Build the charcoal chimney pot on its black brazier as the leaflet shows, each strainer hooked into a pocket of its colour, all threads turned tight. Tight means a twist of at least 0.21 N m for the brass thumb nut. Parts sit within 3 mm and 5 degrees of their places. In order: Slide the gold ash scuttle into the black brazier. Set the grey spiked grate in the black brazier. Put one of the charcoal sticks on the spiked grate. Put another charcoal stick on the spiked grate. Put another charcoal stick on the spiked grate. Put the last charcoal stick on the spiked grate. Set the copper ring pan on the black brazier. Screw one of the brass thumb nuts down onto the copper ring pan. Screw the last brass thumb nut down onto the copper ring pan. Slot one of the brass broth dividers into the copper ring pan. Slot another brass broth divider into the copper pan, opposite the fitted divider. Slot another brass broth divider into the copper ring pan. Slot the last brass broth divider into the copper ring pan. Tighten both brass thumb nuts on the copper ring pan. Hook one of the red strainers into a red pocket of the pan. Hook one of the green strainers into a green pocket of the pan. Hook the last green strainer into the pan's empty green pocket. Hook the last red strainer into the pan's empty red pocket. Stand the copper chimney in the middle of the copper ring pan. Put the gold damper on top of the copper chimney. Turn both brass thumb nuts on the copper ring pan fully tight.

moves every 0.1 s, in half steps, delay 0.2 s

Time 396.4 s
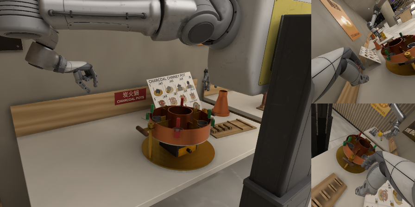C521 R579583548500600498423499437071t511507634i525594636m507594635r489544571e670498546 L430569474527591532441542431010t515468635i517431635m507453580r489456571e429500369

R560500595501522498500
R560500595501522498500
R559498597503522500500
R560500595503522500500
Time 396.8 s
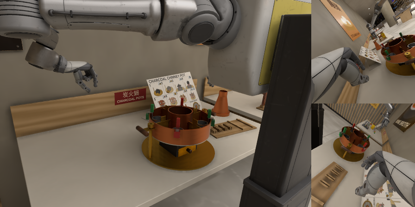C521 R592584569500600499414500450071t511507634i525594636m507594635r489544571e675497542 L430569474527591532441542431010t515468635i517431635m507453580r489456571e429500369

R560500595503522500500
R560502595501520498500
R559510594501520498500
R552522583503520500500
